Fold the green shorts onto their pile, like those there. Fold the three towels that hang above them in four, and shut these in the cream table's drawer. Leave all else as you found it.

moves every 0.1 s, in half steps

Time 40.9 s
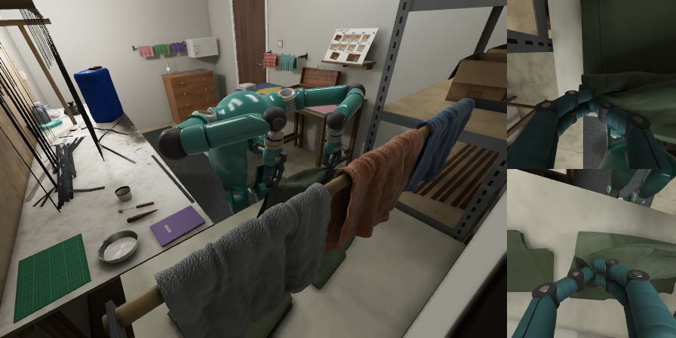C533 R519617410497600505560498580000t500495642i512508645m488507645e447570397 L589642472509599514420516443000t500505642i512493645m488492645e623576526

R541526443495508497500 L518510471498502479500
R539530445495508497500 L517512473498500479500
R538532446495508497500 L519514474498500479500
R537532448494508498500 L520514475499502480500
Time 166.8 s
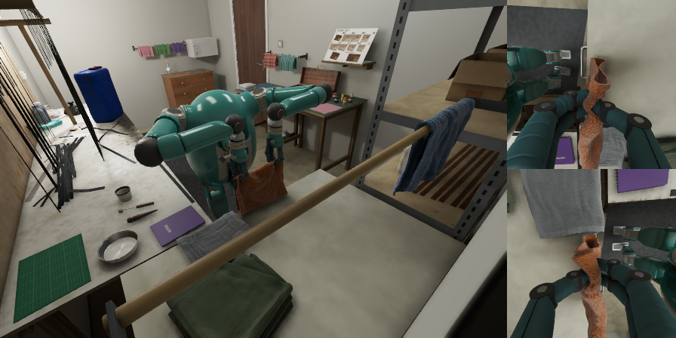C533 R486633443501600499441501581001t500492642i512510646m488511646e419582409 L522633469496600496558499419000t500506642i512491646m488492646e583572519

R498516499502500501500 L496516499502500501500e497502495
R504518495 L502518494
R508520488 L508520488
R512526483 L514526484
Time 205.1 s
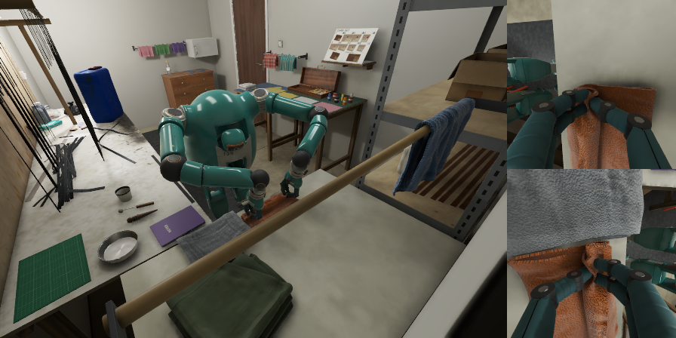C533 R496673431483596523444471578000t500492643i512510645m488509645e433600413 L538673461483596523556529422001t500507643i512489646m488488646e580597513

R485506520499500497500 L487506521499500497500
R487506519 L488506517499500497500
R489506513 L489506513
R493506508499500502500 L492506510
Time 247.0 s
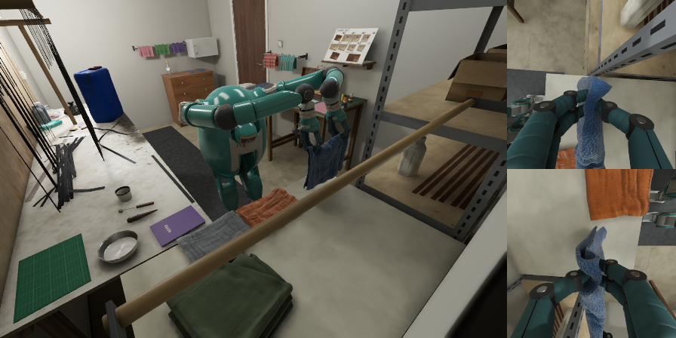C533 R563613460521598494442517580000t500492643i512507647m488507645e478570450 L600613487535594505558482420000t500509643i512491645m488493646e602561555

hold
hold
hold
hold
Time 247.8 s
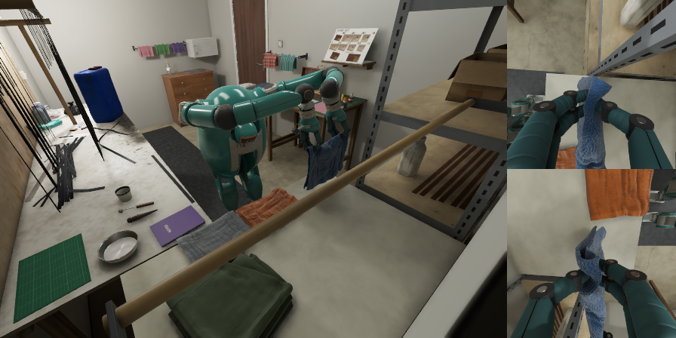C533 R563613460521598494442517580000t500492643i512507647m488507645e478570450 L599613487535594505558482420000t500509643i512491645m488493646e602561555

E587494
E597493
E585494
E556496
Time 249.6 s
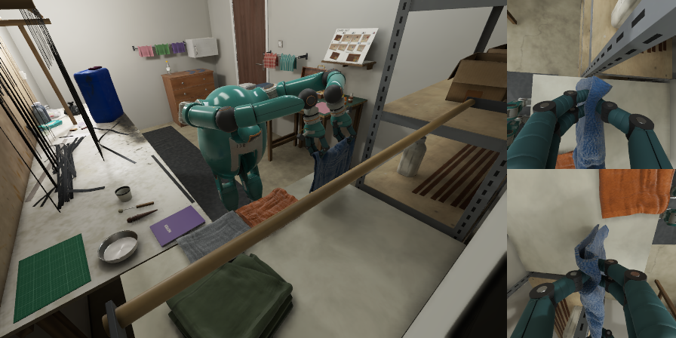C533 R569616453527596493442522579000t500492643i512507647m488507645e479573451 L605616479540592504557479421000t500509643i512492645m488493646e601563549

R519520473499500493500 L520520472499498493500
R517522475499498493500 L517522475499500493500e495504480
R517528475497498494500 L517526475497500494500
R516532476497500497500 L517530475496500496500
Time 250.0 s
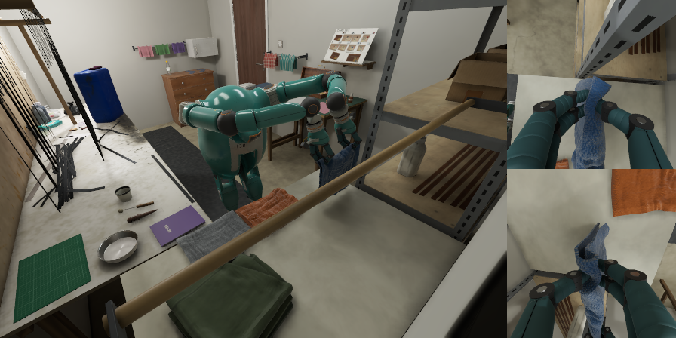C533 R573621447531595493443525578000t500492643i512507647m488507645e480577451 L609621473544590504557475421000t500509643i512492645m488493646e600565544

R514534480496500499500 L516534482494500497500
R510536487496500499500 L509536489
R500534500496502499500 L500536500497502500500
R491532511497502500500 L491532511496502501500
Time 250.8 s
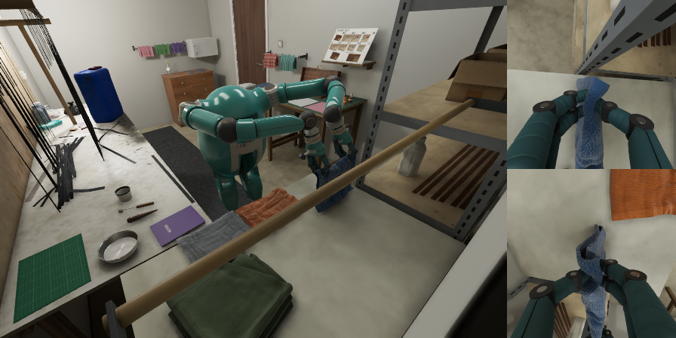C533 R571635450530595488444528578000t500492643i512507647m488507645e479583449 L607635476543590499556473422000t500509643i512492645m488493646e602571548

R480526528500500503500 L480526531497500506500
R478524529 L478526532498502507500
R478524532501500501500 L477524531500502506500
R477524534501500504500 L476524532500502506500
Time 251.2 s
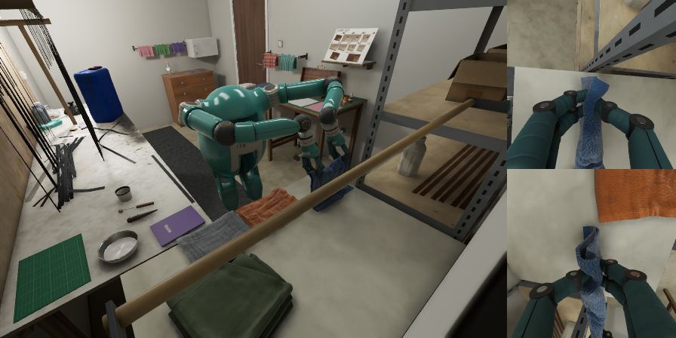C533 R566640456529595488443527578000t500492643i512507647m488507645e476586447 L603640482539592497556474422000t500509643i512492645m488493646e604572553

R476526532 L477524534498500507500
R477524534 L477524534497500506500
R478526532501502501500 L477526534499502504500
R478526532500502503500 L477526534500502506500
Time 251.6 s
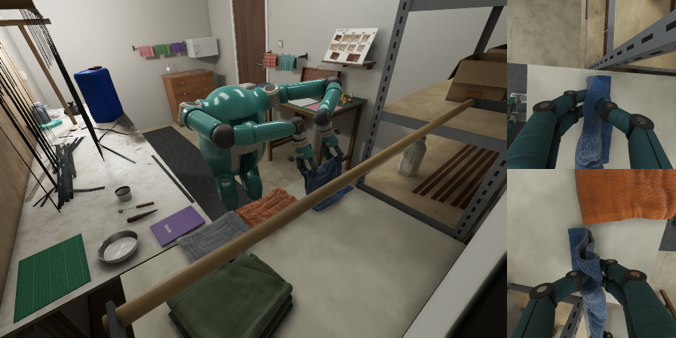C533 R561646463527596489443525578000t500492643i512507647m488507645e475588445 L597646490536593496557475422000t500509643i512492645m488493646e606574559

R477528534501500504500 L478528532498502507500
R478530532501500504500 L477530531498502507500e503502523
R480532531501500504500 L477532531498502507500
R478532532499500504500 L478532532498502507500
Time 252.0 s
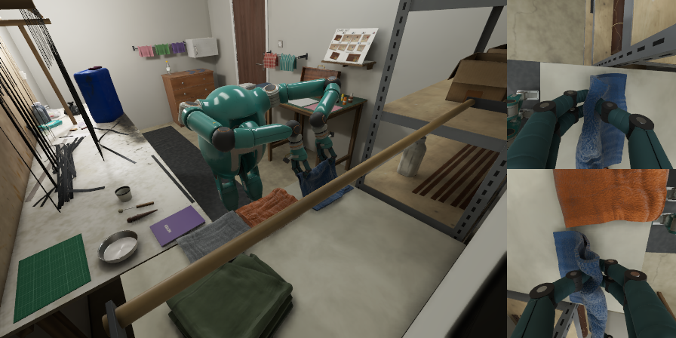C533 R556652470524596489443523579000t500492643i512507647m488507645e474591446 L593652496531595494557476421000t500509643i512492645m488493646e607575564

R477538534500500506500 L478538532498502507500
R480534531501502504500 L480536531497502508500
R480534528501502504500 L480534528497502508500
R480534528500500506500 L480534528497502508500
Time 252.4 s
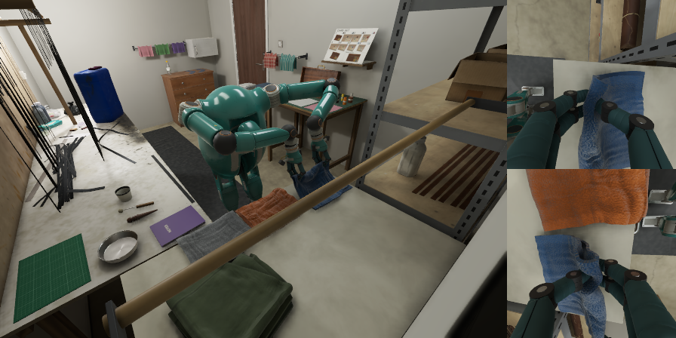C533 R551660477521597489443521579000t500492643i512507647m488507645e474595446 L588660503526596492557478421000t500509643i512492645m488493646e607578569

R481534527499500504500 L481534527498500507500
R484532524 L483530525499500504500
R484530524 L484528524
R484526521499500501500 L486528522499502504500
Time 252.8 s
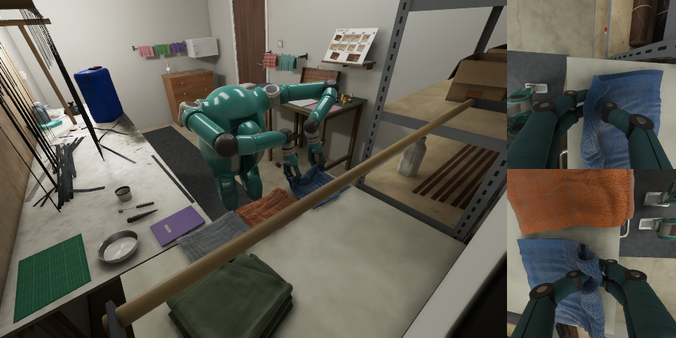C533 R548667482519597488443521579000t500492643i512507647m488507645e475599447 L584667509523597491557479421000t500509643i512492645m488493646e608581573

R487522518 L488524517
R493518513 L490518513499500501500
R494514508 L493512507
R496508504 L496508504
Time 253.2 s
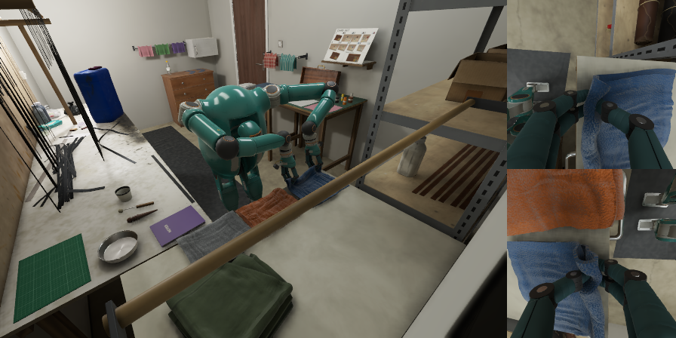C533 R545671485518598487443521579000t500492643i512507647m488507645e475601448 L582671511521597490557479421000t500509643i512492645m488493646e608583574

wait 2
R500500500
hold
Rt500515493i500483492m500486494 Lt500485492i500514494m500517492
Rt500510496i500486494m500490496 Lt500488494i500511495m500514493
R499500501t500508497i500488495m500491497 L501500501t500489495i500510496m500513494
Rt500505498i500492496m500495497 L500500503t500492497i500507497m500509496
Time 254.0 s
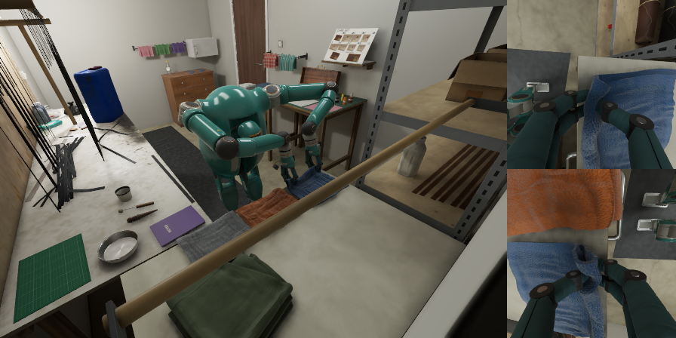C533 R545671486518598487442521579000t500491643i512508647m488507646e475601448 L582671512521597490557479421000t500509643i512492645m488493646e608583574

R499502501t500498500i500501498m500502499 L497502503t500501501i500499500m500499499
R497502503t500493502i500507499m500508500 L497502503t500507502i500493501m500492500
R497502506i500507500m500507501 L497502503t500507502i500493501m500492500
Rt500489503i500511500m500511501 L497502506t500510502i500490501m500489500
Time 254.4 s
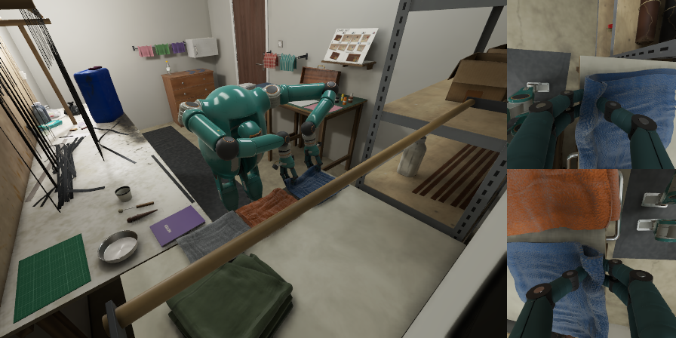C533 R544672486518598487442521579011t500485645i512514646m488514646e475602448 L581672512521597490557479421013t500515645i512486646m488486647e608584574

R499500504t500493501i500507500m500506501 L497500506t500506501i500495501m500494500
R497500503t500494500i500506500m500506500 L499500504t500506500i500494500m500494500
R497500503t500497500 L497500503
R497500503t500496500i500505500m500505500 L497500503t500505500i500495500m500495500
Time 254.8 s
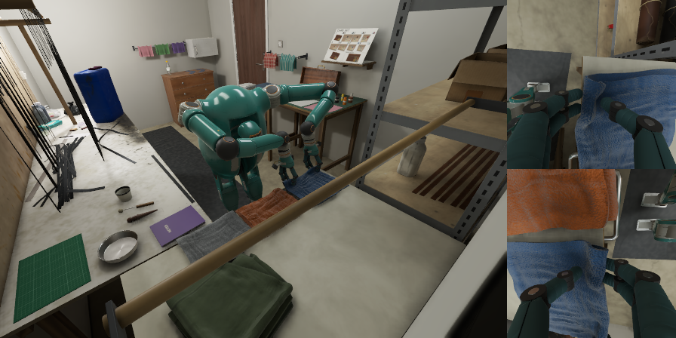C533 R544672487518598487443521579025t500478645i512520646m488520646e475602448 L580672513521597490557479421026t500522645i512479647m488479647e608584575

R499498504t500496500 L497498503
R499498504t500495500i500506500m500505500 Lt500505500i500495500m500495500
R497498503i500504500 L497498503
R499498501t500495500i500505500m500506500 Lt500505500i500494500m500495500
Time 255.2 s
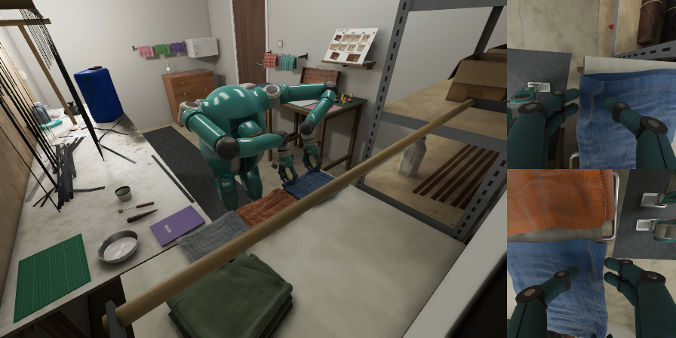C533 R543671488518598487442521579035t500473646i512526647m488525647e475602448 L580671514521597490557479421036t500527645i512474647m488474647e608583575

R499496501m500504500 L499496501i500496500
Rt500494500i500505500m500506500 Lt500505500i500494500m500494500
R500492500t500496500m500503500 L500492500i500497500m500496500
R501480499t500497500i500503500m500503500 L500480500t500503500i500497500m500497500e500480503
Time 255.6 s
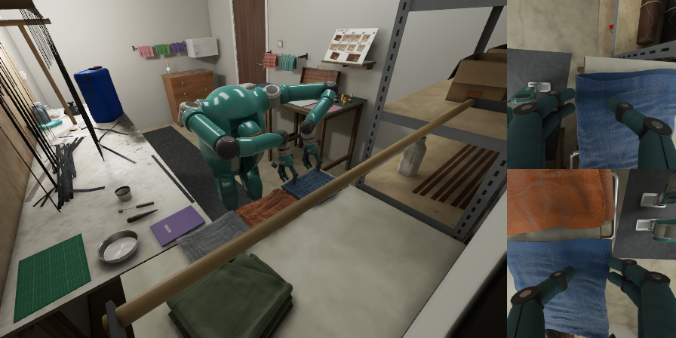C533 R543670488518598487442521579046t500468646i512531647m488531647e475601448 L580670514521597490557479421046t500532646i512469647m488469647e608583576

R500464497t500498500i500502500m500502500 L500464497t500502500i500498500m500498500
R500452497 L499450496
R500442497 L499442496
R497440497496500499500i500501500m500501500 L500440494499500501500t500501500
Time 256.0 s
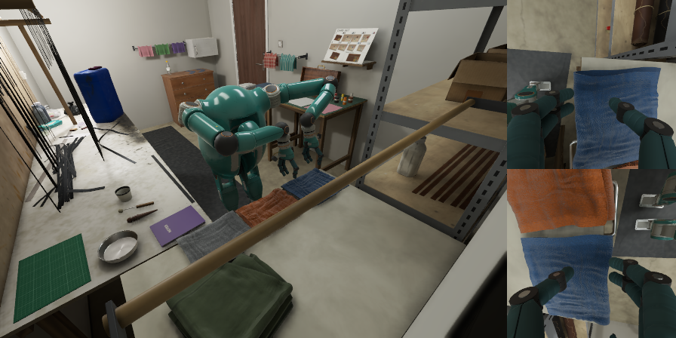C533 R543659487518597487442521579049t500466646i512532647m488532647e475596447 L580659513521597489557479421049t500533646i512468647m488468647e607577577

R494440497493500496500 L502442493
R489440500490500493500 L502442490497500503500
R486440500489500491500 L503442489499502504500
R486448500490502493500 L503446492
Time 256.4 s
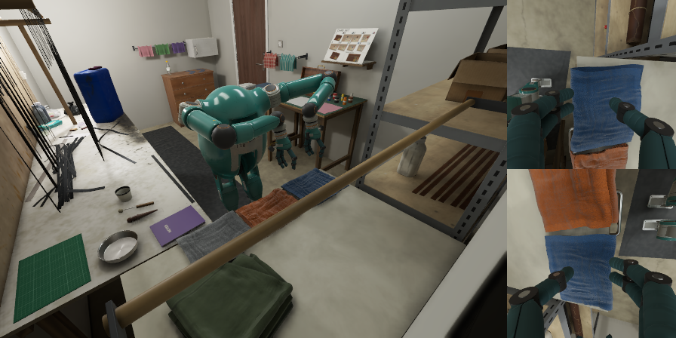C533 R541646487524595480444530577049t500466646i512533647m488533647e474587445 L580646511518598488557479421049t500534645i512468647m488467647e606571581

R487456501493502496500 L503456492499500501500
R490470498494500497500 L503470492
R496482499 L503482494
R497492500 L501492499
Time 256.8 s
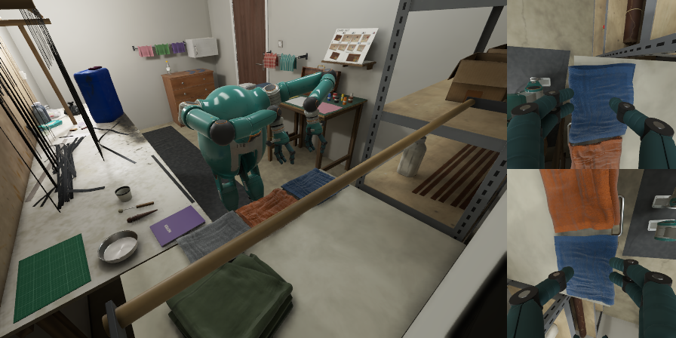C533 R539641486526594477445534576049t500466646i512533647m488533647e473583445 L581640510518598487557479421049t500534645i512468647m488467647e605568582

L500498500
hold
hold
B497498500
B489493500
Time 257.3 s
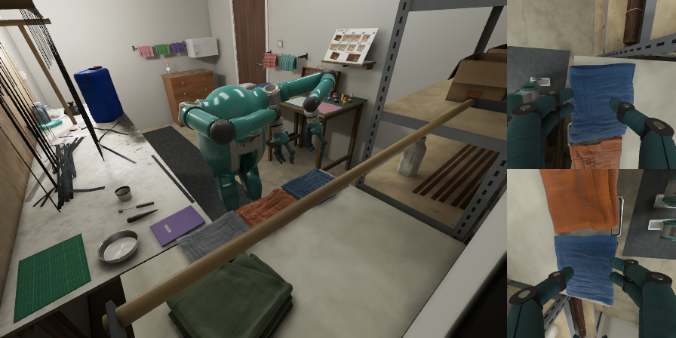C533 R539641487525594477445534576049t500466646i512533647m488533647e473583445 L580641510518598487557479421049t500534645i512468647m488467647e605568582

B478487499
R494496503499500499500 B466480498
R493496504 B456474498
B450470498
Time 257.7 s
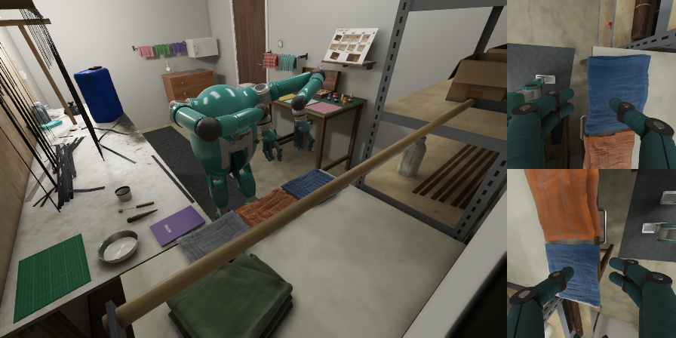C533 R522640495525594476445534576049t500466646i512533647m488533647e459583452 L564640518518598487557479421049t500534645i512468647m488467647e591568589

B447468498
B447469497
B450471497
B456474498
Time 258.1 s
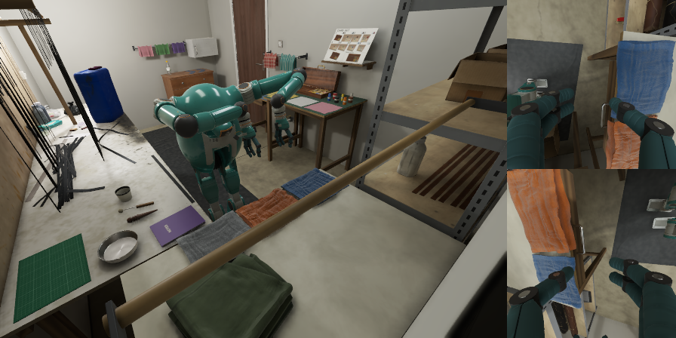C533 R498640507526594476446534577049t500466646i512533647m488533647e435583465 L540640530518597487556479420049t500534645i512468647m488467647e568568600

B465478499
B475485499
B486492499
hold
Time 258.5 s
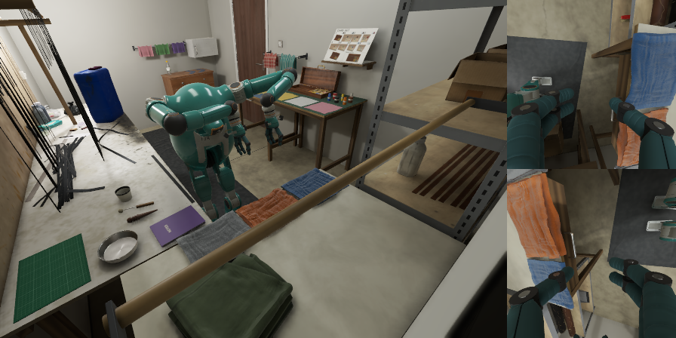C533 R488640512526594476446535577049t500466646i512533647m488533647e422583471 L530640535518597487556479420049t500534645i512468647m488467647e556568606

hold
hold
hold
hold
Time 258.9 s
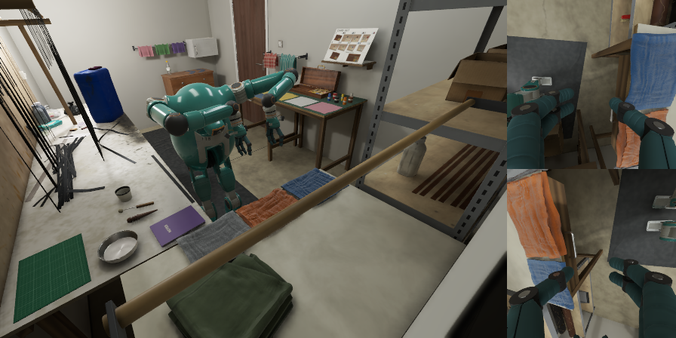C533 R489640511525594476446534577049t500466646i512533647m488533647e423583471 L531640534518598487556479420049t500534645i512468647m488467647e557568606

hold
hold
hold
L500504497497500500500
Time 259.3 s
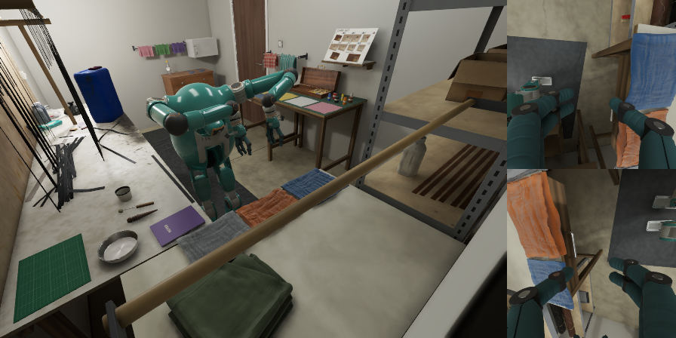C533 R489640511525594476446534577049t500466646i512533647m488533647e422583471 L531640534518597487556479420049t500534645i512468647m488467647e557568606

L500508494494502500500t500499500i500501500m500501500
L499516490490502499500
L499524484484504499500
L500532477479506499500t500496499i500503499m500503499
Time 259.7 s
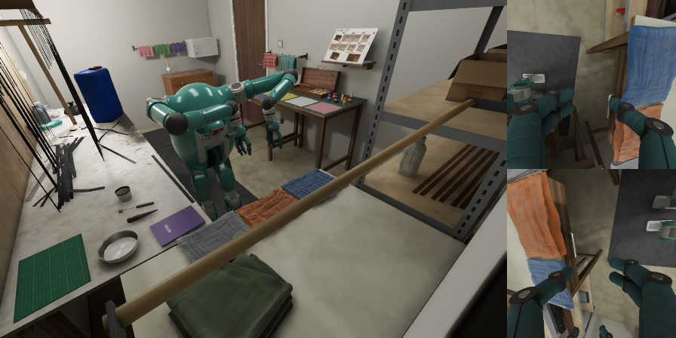C533 R489640511525594476446534577049t500466646i512533647m488533647e422583471 L530645531518596478554471421048t500533645i512468647m488468647e557570607

L499538473475506497500t500499500i500501500m500501500
L497544472475506497500t500496500i500503500m500503500
L496546470472506497500t500500501i500500501m500500501
L496544470472506497500
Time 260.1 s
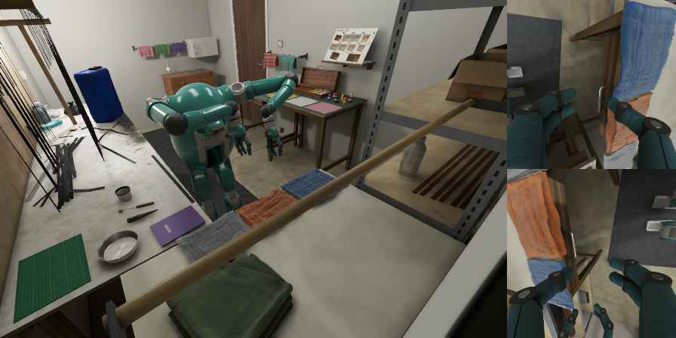C533 R489640511525594476446534577049t500466646i512533647m488533647e422583471 L530654524519589458550455426043t500530646i512470647m488470647e558576608

L494544472472508497500t500501500i500501500m500501500
L494546472472508497500i500501500m500501500
L494546475472506497500t500499500
L496538479477504497500t500499500i500501500m500501500
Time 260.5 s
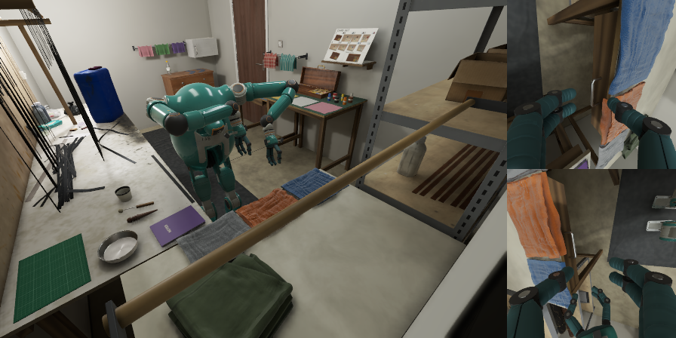C533 R489640511525594476446534577049t500466646i512533647m488533647e422583471 L528663518518579441546440434043t500531646i512471647m488471647e559585608

L494528483483506497500
L491524483484506499500e497550511
L493522484486504500500t500499500e490580533
L491522486487506499500e479608547
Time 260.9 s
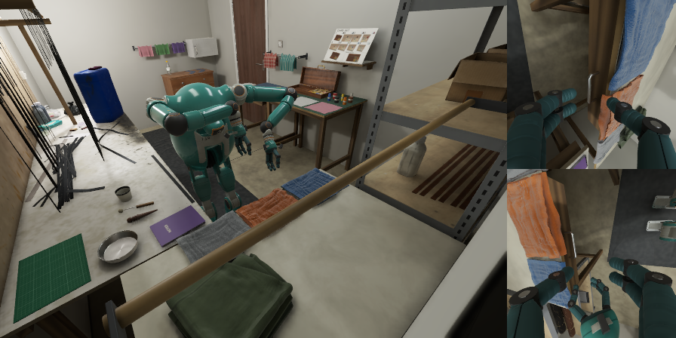C533 R489640511525594476446534577049t500466646i512533647m488533647e422583471 L527668514516572432543433440042t500530646i512471647m488471647e558598611

L496518490490504496500e466620557
L494516492490504496500e453626558
L499514493489504494500e438626557
L499518493489502494500e427622551
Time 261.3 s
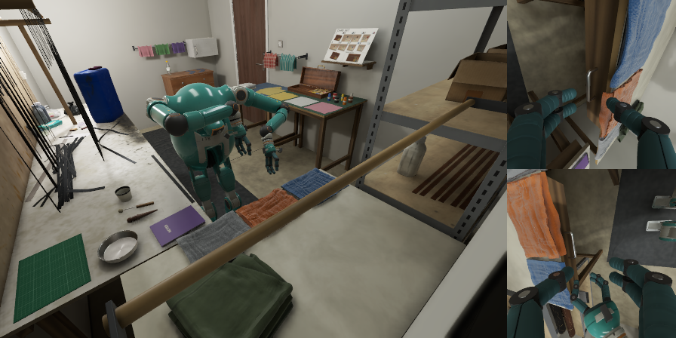C533 R489641511525594476446534577049t500466646i512533647m488533647e422583471 L526672513516566426539427443041t500529646i512471647m488471647e548624623

L500516492490502496500e418612543
L496522490487504496500i500501500m500501500e391620538
L494532489483506494500e364624534
L493536484479506490500e367602523
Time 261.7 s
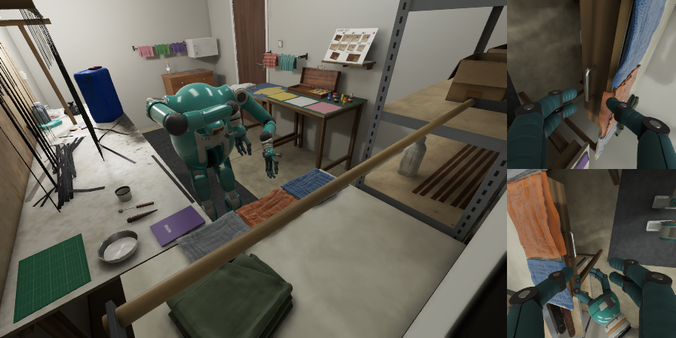C533 R489640511525594476446534577049t500466646i512533647m488533647e422583471 L526677510516557419535421450041t500529646i512472647m488472647e526649631

L491542480476508487500t500499500m500501500e391568513
L489548475473510487500e415544506
L487548470469512489500i500501500e439530499
L487548470469512489500e463520492
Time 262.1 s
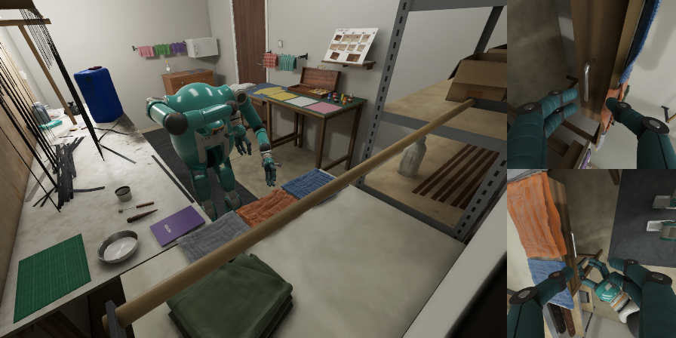C533 R489640511525594476446534577049t500466646i512533647m488533647e422582471 L524687505514538409524409466039t500529646i512472647m488472647e507660632

L490544470473510487500t500499500i500501500m500501500e480516480
L493534465479508490500i500501500e490514470
L493534462484506490500t500497499i500502499m500502499
L494530460486504492500t500499500i500501500m500501500
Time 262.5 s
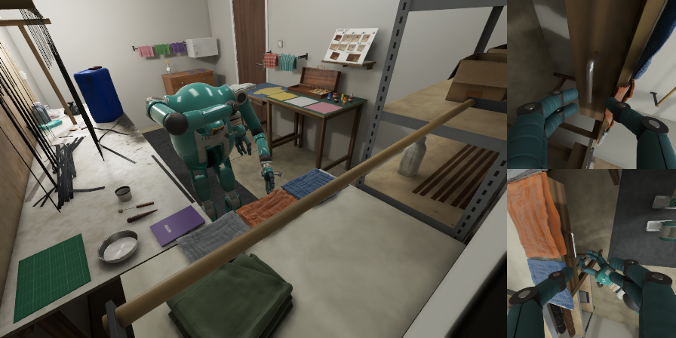C533 R489640511525594476446534577049t500466646i512533647m488533647e422583471 L522695497511523403515403479036t500527645i512474646m488474646e504663626

L496526462487504493500t500498500i500502500m500502500
L500520463487504493500t500495499i500504499m500504499
L500514466492504494500t500498500i500502500m500502500
L500508469t500501500i500501500m500501500e516502467
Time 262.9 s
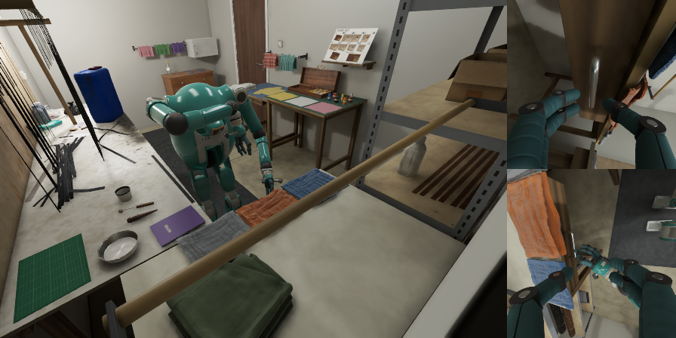C533 R489640511525594476446534577049t500466646i512533647m488533647e422583471 L522698489509515402510401486031t500524645i512476646m488476646e507664617

L501506470i500499501m500499501e511502469
L503506472i500499500m500499500e506502472
L503500472t500500501e506500472
L501504476e506500475
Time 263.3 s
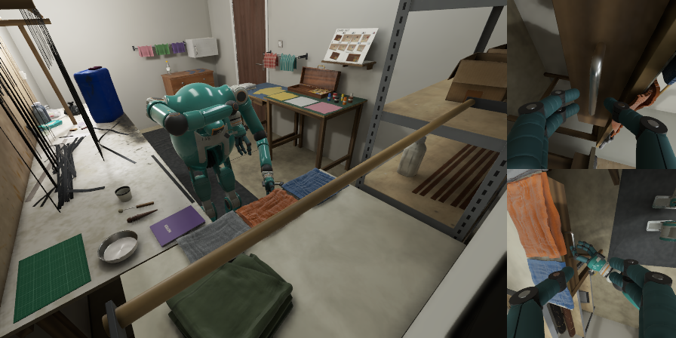C533 R489640511525594476446534577049t500466646i512533647m488533647e422583471 L522699483509515402510402486034t500526646i512475646m488475646e509665611

L501502479t500499500e504500479
L503502483e504500482
L504500487i500501500m500501500e504498487
Le503500492
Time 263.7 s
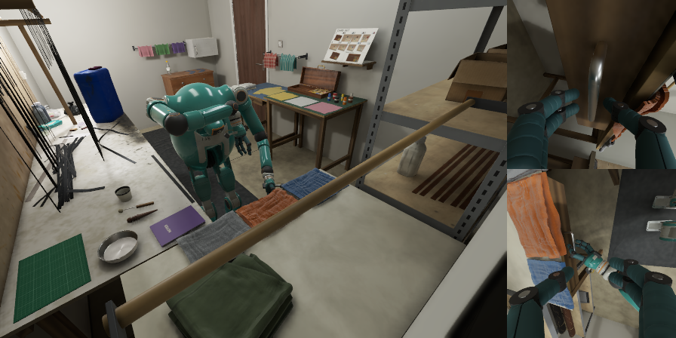C533 R489640511525594476446534577049t500466646i512533647m488533647e422583471 L523699480509515402510402486033t500525645i512475646m488475646e510664607

L501500496
R500500500
hold
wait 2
Lt500495500i500504500m500504500
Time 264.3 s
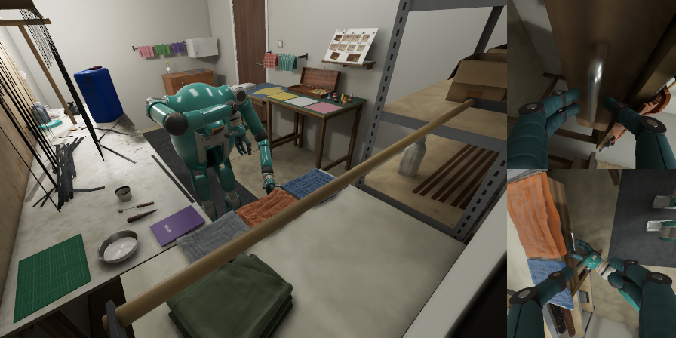C533 R489640511525594476446534577049t500466646i512533647m488533647e422583471 L523700479509515402511402486032t500525645i512476646m488476646e510664606

hold
Lt500495500i500504500m500504500
Lt500495500i500504500m500504500
Lt500495500i500504500m500504500
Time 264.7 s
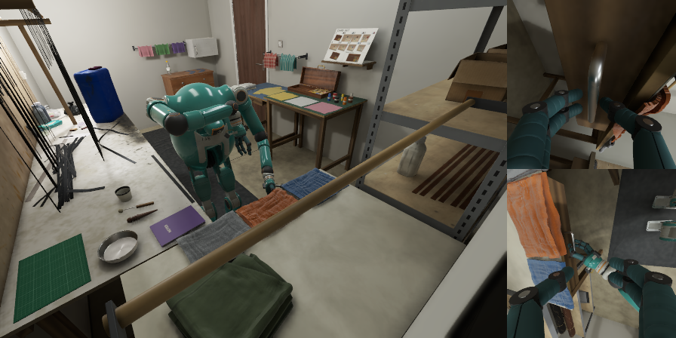C533 R489640511525594476446534577049t500466646i512533647m488533647e422583471 L523700479509515402511402486022t500519645i512480646m488480646e510664606

Lt500495500i500504500m500504500
Lt500495500i500504500m500504500
Lt500495500i500504500m500504500
Lt500495500i500504500m500504500
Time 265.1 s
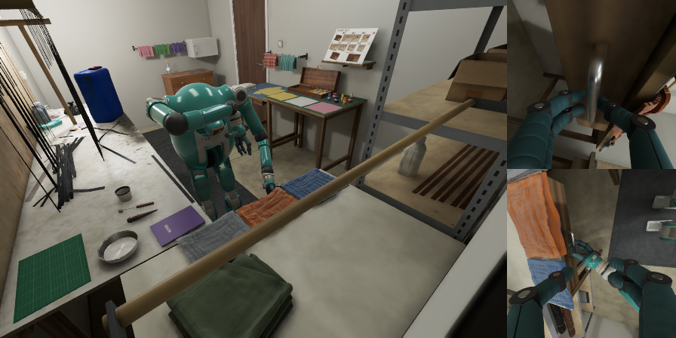C533 R489640511525594476446534577049t500466646i512533647m488533647e422583471 L523700479509515402511402486012t500514646i512485646m488485646e510664606

Lt500500499i500504500m500504500
Lt500501499i500505500m500504500
Lt500501500i500505500m500505500
Li500505500m500505500
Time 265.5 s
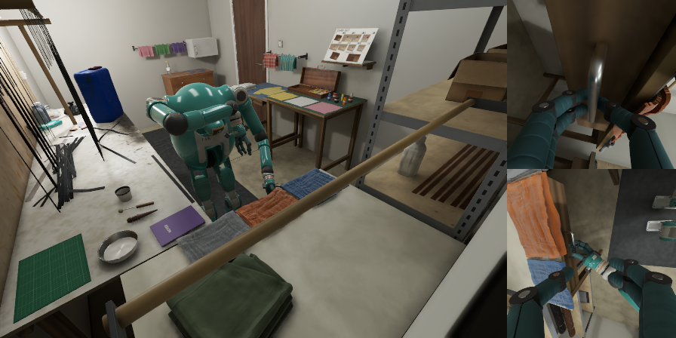C533 R489640511525594476446534577049t500466646i512533647m488533647e422583471 L523700479509515402511402486008t500514645i512490646m488489647e510664606

Li500505500m500499500
Li500505500m500499500
Lt500491496i500505498m500507497
Lt500485493i500508495m500513495
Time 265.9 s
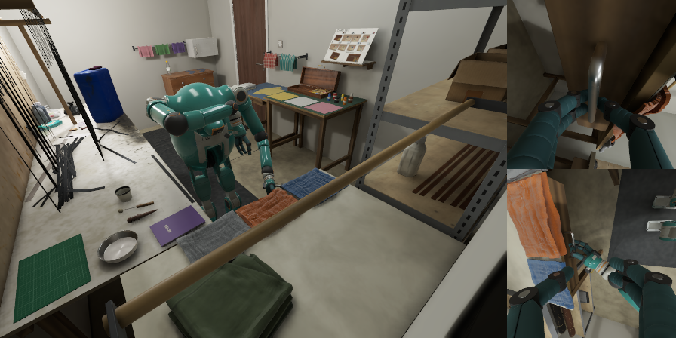C533 R489640511525594476446534577049t500466646i512533647m488533647e422583471 L523700479509515402511402486004t500513646i512495646m488489647e510664606

Lt500489495i500504497m500511496
Lt500489496i500504498m500512496
Lt500487494i500505498m500514494
Lt500485493i500506497m500516493
Lt500483491i500508496m500518492
Lt500481490i500509495m500520491
